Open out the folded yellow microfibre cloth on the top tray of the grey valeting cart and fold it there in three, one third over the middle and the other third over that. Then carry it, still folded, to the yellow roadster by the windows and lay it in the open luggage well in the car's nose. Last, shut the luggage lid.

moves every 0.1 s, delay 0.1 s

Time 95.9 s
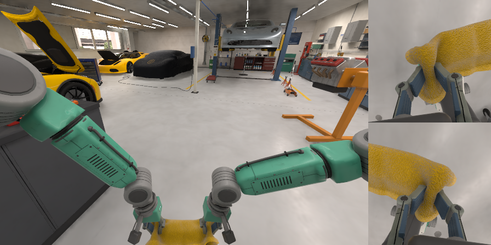C526 R523636324486599500599514500012e605545306 L478636323514599500599486500012e428511304 E500526

B545500503
B549499503
B553499503
B556499504
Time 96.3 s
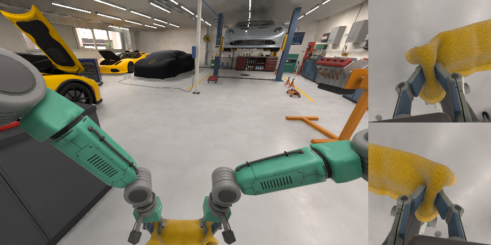C526 R523636324486599500599514500012e605545305 L478636323514599500599486500012e428511304 E500526

B559500504
B562500504
B565500504
B567500504
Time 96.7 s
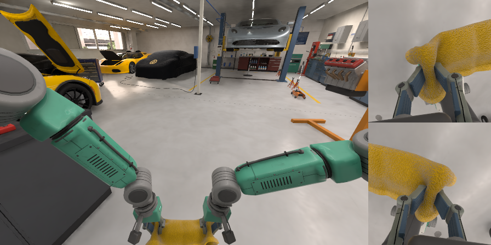C526 R523636324486599500599514500012e605545304 L478636323514599500599486500012e428511303 E500526

B569500504
B572499504
B573499504
B575500505
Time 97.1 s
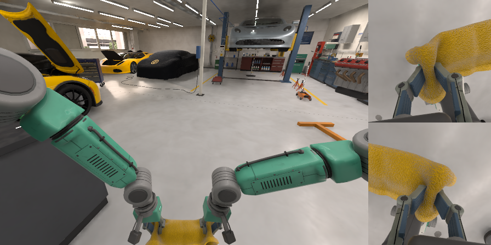C526 R523636324486599500599514500012e605545304 L478636323514599500599486500012e428511302 E500526

B576500505
B578500505
B579500505
B580500505
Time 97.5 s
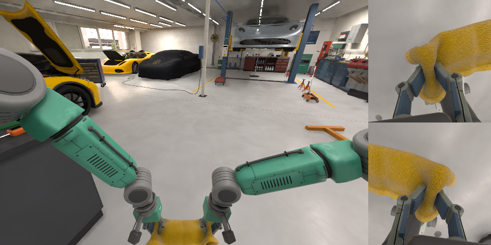C526 R523636324486599500599514500012e605545303 L478636323514599500599486500012e428511302 E500526

B580499505
B580499505
B580499505
B579500505
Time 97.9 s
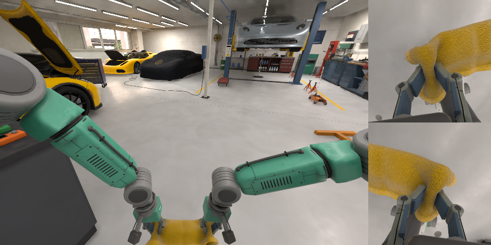C526 R523636324486599500599514500012e605545303 L478636323514599500599486500012e428511302 E500526

B579500505
B579500505
B578500505
B576500505
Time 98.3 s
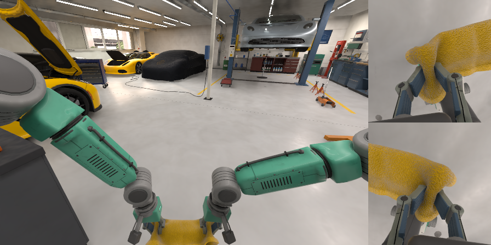C526 R523636324486599500599514500012e605545303 L478636323514599500599486500012e428511302 E500526

B575499504
B574499504
B572499504
B569500505
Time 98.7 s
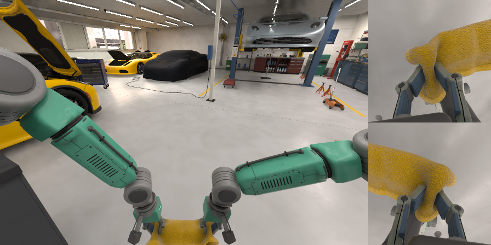C526 R523636323486599500599514500012e605545303 L478636323514599500599486500012e428511302 E500526

B567500504
B565500504
B562500504
B559500504
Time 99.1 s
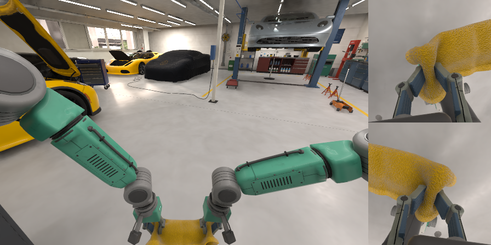C526 R523636323486599500599514500012e605545304 L478636323514599500599486500012e428511303 E500526

B557499503
B553499503
B550500503
B546500503
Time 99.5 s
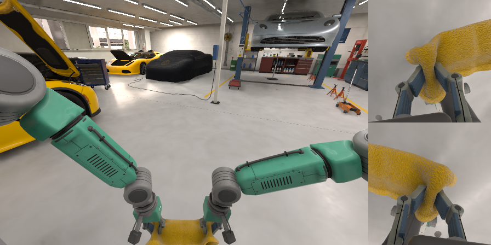C526 R523636323486599500599514500012e605545304 L478636323514599500599486500012e428511303 E500526

B542500503
B538500503
B535500502
B531500502
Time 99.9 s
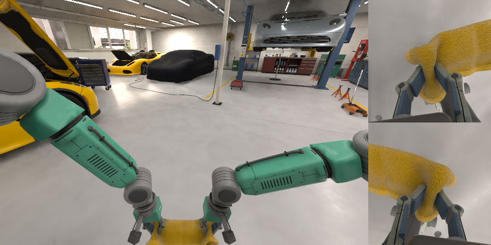C526 R523636323486599500599514500012e605545305 L478636323514599500599486500012e428511304 E500526

B527500502
B522499501
B518499501
B514500501
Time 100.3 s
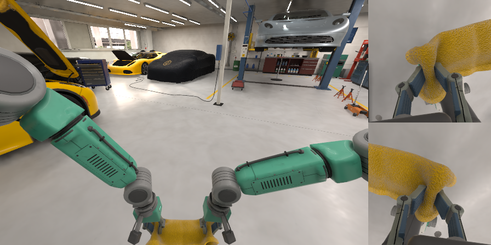C526 R523636323486599500599514500012e605545306 L479636323514599500599486500012e428511305 E500526

B510500501
hold
B502500500
B504500500
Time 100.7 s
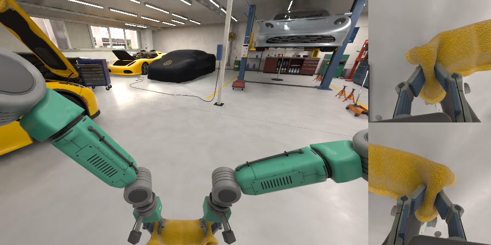C526 R523636323486599499599514500012e605545307 L478636323514599500599486500012e428511306 E500526

B508500500
B512500501
B516500502
B521500502
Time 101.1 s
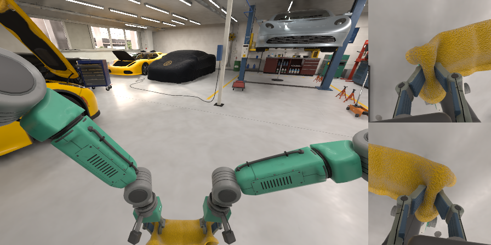C526 R523636324486599500599514500012e605545308 L478636323514599500599486500012e427511306 E500526

B525500502
B529500502
B533500503
B537500503
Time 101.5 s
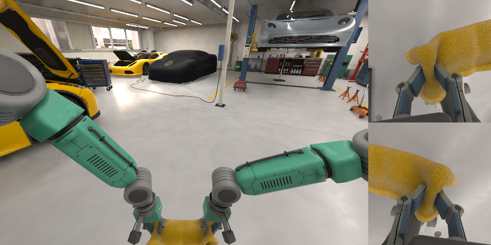C526 R523636324486599500599514500012e605545306 L478636323514599500599486500012e428511305 E500526

B541500504
B544500504
B548500504
B551500504
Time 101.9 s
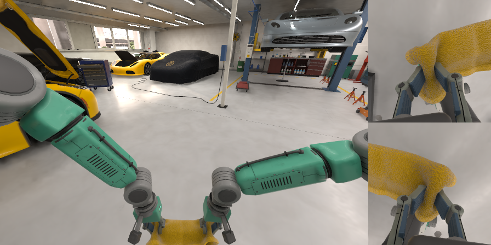C526 R523636324486599500599514500012e605545305 L478636323514599500599486500012e428511304 E500526

B555500505
B557500506
B560500506
B563500505
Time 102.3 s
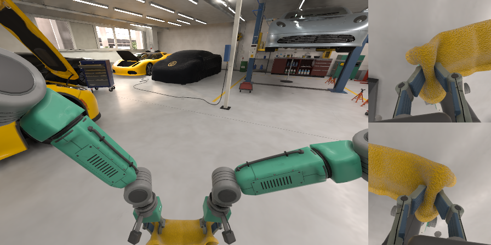C526 R523636324486599500599514500012e605545304 L478636323514599500599486500012e428511303 E500526

B566501505
B568501506
B571500507
B572500507
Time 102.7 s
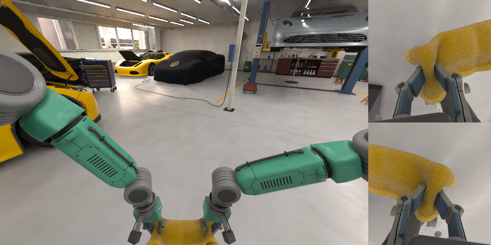C526 R523636324486599500599514500012e605545304 L478636323514599500599486500012e428511303 E500526

B574500507
B575500506
B577500506
B578500507
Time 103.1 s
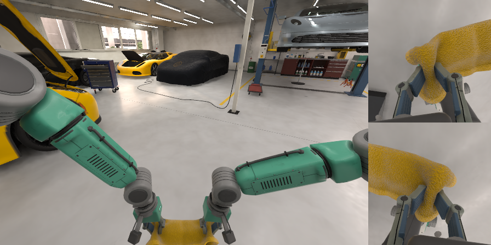C526 R523636324486599500599514500012e605545303 L478636323514599500599486500012e428511302 E500526

B579501507
B580501507
B580500507
B581500508
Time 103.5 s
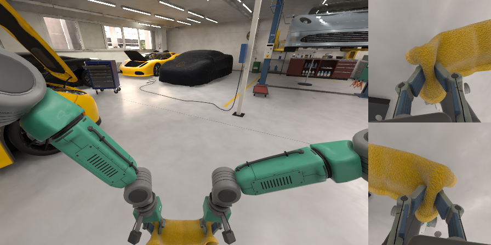C526 R523636324486599500599514500012e605545303 L478636323514599500599486500012e428511302 E500526

B580500507
B580500507
B579500507
B579501507
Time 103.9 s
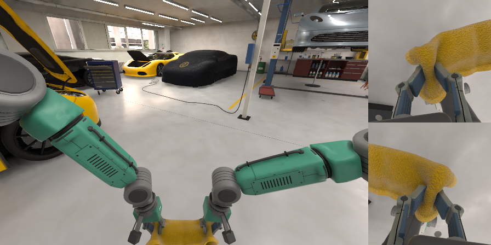C526 R523636324486599500599514500012e605545303 L478636323514599500599486500012e428511302 E500526

B578501507
B576500507
B575500507
B574500506
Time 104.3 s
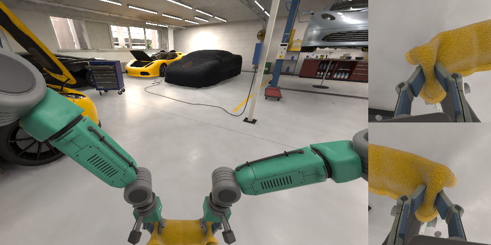C526 R523636323486599500599514500012e605545303 L478636323514599500599486500012e428511302 E500526

B572500506
B569500506
B567500506
B565500506
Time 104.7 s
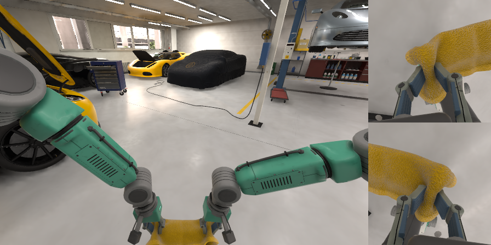C526 R523636323486599500599514500012e605545304 L478636323514599500599486500012e428511302 E500526

B562500506
B559501505
B556501505
B553500505
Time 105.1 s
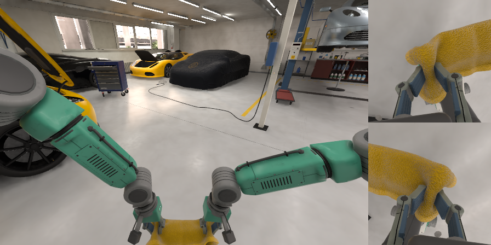C526 R523636323486599500599514500012e605545304 L478636323514599500599486500012e427511303 E500526

B550500505
B547500504
B543500504
B539500503
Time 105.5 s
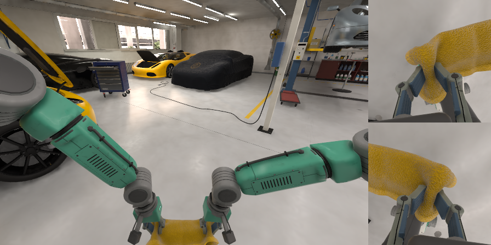C526 R523636323486599500599514500012e605545305 L478636323514599500599486500012e428511304 E500526

B535500503
B532500503
B527500503
B523500502
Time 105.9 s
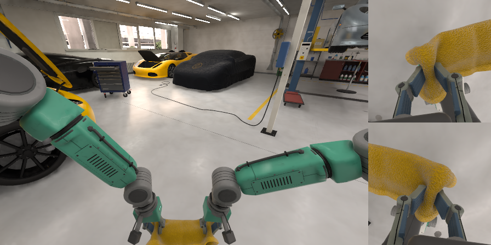C526 R523636323486599500599514500012e605545306 L478636323514599500599486500012e428511304 E500526

B519500501
B515500501
B511500501
B506500501
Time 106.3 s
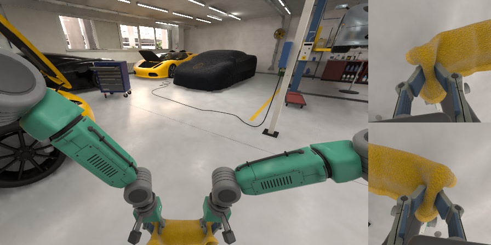C526 R523636323486599500599514500012e605545307 L478636323514599500599486500012e428511306 E500526

hold
B502500500
B506500500
B511500501
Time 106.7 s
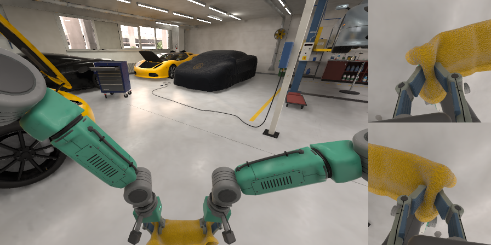C526 R523636324486599500599514500012e605545308 L478636323514599500599486500012e428511306 E500526

B515500502
B519500502
B523500502
B528500502
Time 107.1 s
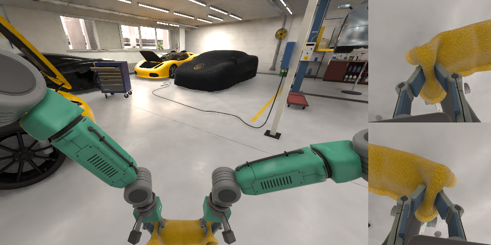C526 R523636324486599500599514500012e605545307 L478636323514599500599486500012e428511305 E500526

B532500502
B535500503
B539500503
B542500504
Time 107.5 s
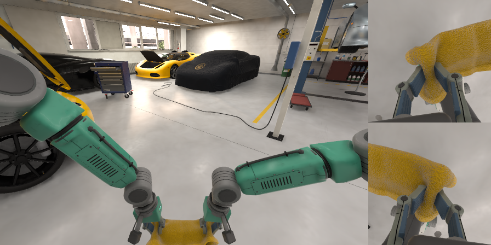C526 R523636324486599500599514500012e605545308 L478636323514599500599486500012e428511306 E500526

B546500504
B549500504
B553500504
B556500505
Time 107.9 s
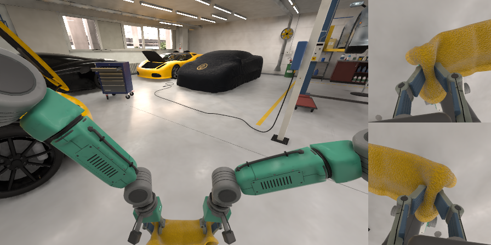C526 R523636324486599500599514500012e605545305 L478636323514599500599486500012e428511304 E500526

B559500505
B561500505
B564500505
B567500506
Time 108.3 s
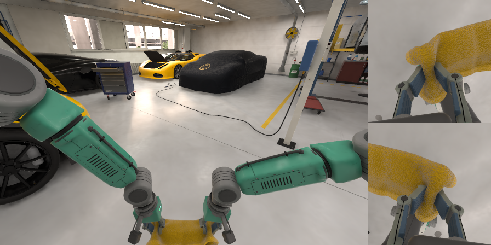C526 R523636324486599500599514500012e605545304 L478636323514599500599486500012e428511303 E500526

B569500506
B571500506
B573500506
B574500506
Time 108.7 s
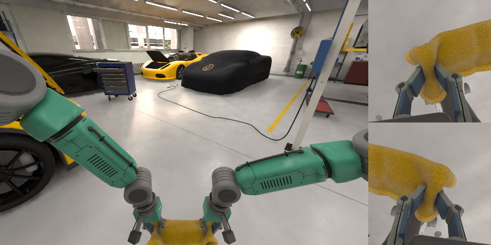C526 R523636324486599500599514500012e605545304 L478636323514599500599486500012e428511302 E500526

B576500506
B577500507
B578500507
B579500507
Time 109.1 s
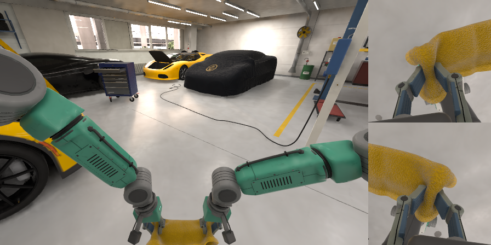C526 R523636324486599500599514500012e605545303 L478636323514599500599486500012e428511302 E500526

B580500506
B580501507
B580501507
B580500507
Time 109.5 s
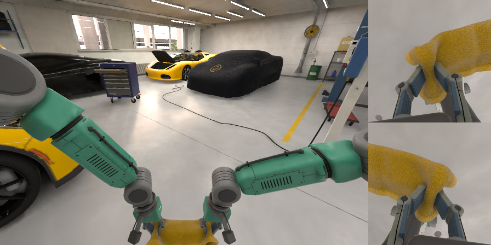C526 R523636324486599500599514500012e605545303 L478636323514599500599486500012e428511302 E500526

B580500506
B580500507
B579500507
B578500507
